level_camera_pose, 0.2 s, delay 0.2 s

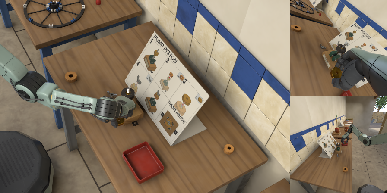R -38 1341 941, 0 100 0, 47 0 88, 38, tips 20 27 149, 31 85 150, 9 84 150, -13 52 67. Base. Camera 1469, 4 78 62, 100 -5 0
R491835485500600500547500588038t500500500i500500500m500500500r500500500 B500500500

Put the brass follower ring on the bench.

R489856477500600499547500588023t501511498i499493499m500495498r500499500
